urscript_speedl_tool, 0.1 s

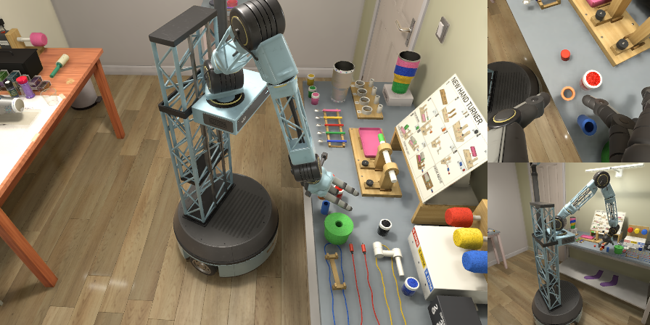R 268 1061 917, 33 85 42, 82 -4 -56, 59, tips 0 -46 176, 30 124 157, 0 36 178, -30 125 157. Base. Camera 1132, -2 70 71, 100 3 0

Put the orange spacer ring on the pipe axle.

speedl(in_tool([-0.026, 0.000, 0.099, 0.00, 0.00, 0.00]), a=5)
rq_move(168)
set_thumb([0.000, -0.080, 0.000])
set_index([0.000, 0.000, 0.000])
set_middle([0.000, -0.036, 0.000])
set_ring([0.000, 0.000, 0.000])
set_base([0.000, 0.000, 0.00])
